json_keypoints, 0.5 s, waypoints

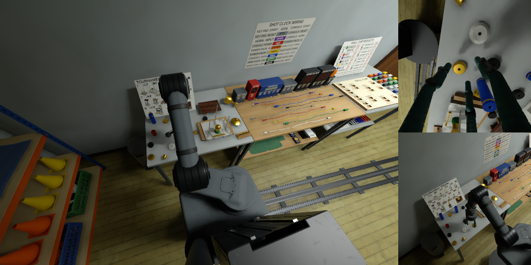R 476 113 818, 0 0 -100, 54 84 0, 70. Base. Head -17 56. Camera 7 148 1615, 53 -16 -83, -29 -96 0
{"arm": {"points": [475.0, 113.5, 938.2, 451.2, 75.3, 818.2, 500.0, 151.2, 818.3]}, "base": [0.0, 0.0, 0.000], "head": [-0.296, 0.981]}

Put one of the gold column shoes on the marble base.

{"arm": {"points": [474.6, 114.5, 897.5, 451.1, 76.4, 777.4, 499.7, 152.4, 777.6]}}
